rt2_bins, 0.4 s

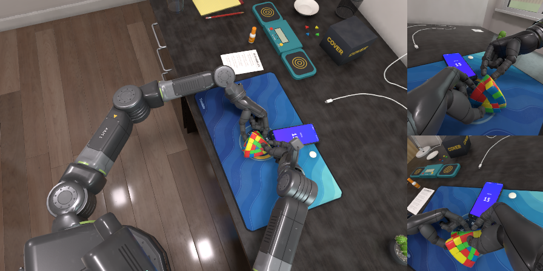R 720 217 66, -29 73 -61, 94 12 -31, 5, tips 16 33 124, 15 62 126, 6 44 74, -10 40 66, -22 39 59. L 701 267 29, -24 -71 -66, -93 36 -5, 24, tips 15 -20 124, 15 -75 125, 6 -44 67, -10 -42 59, -21 -40 54. Camera 414 0 801, 16 38 -91, 94 -33 2

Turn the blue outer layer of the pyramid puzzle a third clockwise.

0 127 119 120 143 154 115 255 128 128 128 128 128 128 128 128 128 128 128 128 128 128 128 128 126 128 135 125 126 232 127 129 128 128 128 128 128 128 130 128 128 129 128 128 129
